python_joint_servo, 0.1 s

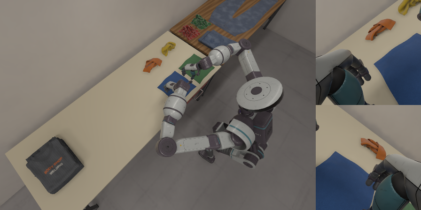R joints 131 44 -81 123 69 -90 75, 670 -71 976, -8 0 -100, 100 5 -8, 59, tips 21 18 153, 30 98 155, 6 98 154. L joints 140 56 -92 125 72 -80 67, 671 161 968, -9 1 -100, -99 6 9, 60, tips 21 -18 153, 30 -99 155, 6 -98 155. Torso joints 292. Base. Camera 314 772 2178, 27 -33 -90, -74 -67 2
right.servo_j([2.281, 0.772, -1.416, 2.149, 1.197, -1.573, 1.301])
right.gripper.move(0.059)
right.move_thumb(0.021, 0.018, 0.153)
right.move_index(0.030, 0.098, 0.155)
right.move_middle(0.006, 0.098, 0.154)
left.servo_j([2.436, 0.973, -1.613, 2.179, 1.262, -1.398, 1.175])
left.gripper.move(0.060)
left.move_thumb(0.021, -0.018, 0.153)
left.move_index(0.030, -0.099, 0.155)
left.move_middle(0.006, -0.098, 0.155)
torso.move(0.292)
base.move(0.000, 0.000, 0.000)

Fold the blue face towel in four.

right.servo_j([2.231, 0.842, -1.436, 2.213, 1.121, -1.536, 1.313])
right.move_middle(0.006, 0.097, 0.154)
left.servo_j([2.389, 0.941, -1.631, 2.229, 1.163, -1.388, 1.270])
left.gripper.move(0.058)
left.move_index(0.030, -0.098, 0.155)
left.move_middle(0.006, -0.097, 0.155)
